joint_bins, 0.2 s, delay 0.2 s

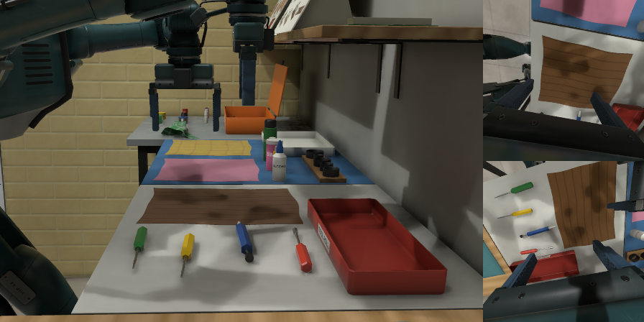R joints 104 15 -87 82 -77 98 -111, 472 -22 230, 0 0 -100, 1 100 0, 108. L joints 97 38 -87 121 98 -93 -11, 359 109 158, 1 0 -100, 100 -8 1, 110. Torso joints 319. Base. Camera 413 -948 315, 5 98 -21, 100 -5 1

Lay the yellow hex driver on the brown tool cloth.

120 154 119 151 120 117 186 115 122 105 124 117 119 133 139 150 128 128 128 128
